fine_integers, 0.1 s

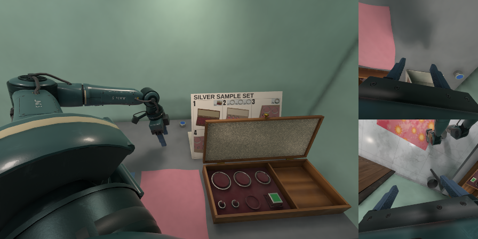R 276 -378 345, 0 0 -100, 0 100 0, 110. L 361 460 103, 15 -15 -98, 69 72 -1, 64. Base. Head 47 37. Camera 88 64 567, 54 59 -60, 74 -68 0
27628,-37780,34480,0,31413,20,11000,36092,46009,10265,10941,27328,-1326,6406,0,0,0,8288,6496

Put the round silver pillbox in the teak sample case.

27635,-37786,34478,2,31416,12,11000,39120,50683,9912,8682,27869,-1070,6406,-15,-2,1,8263,6494
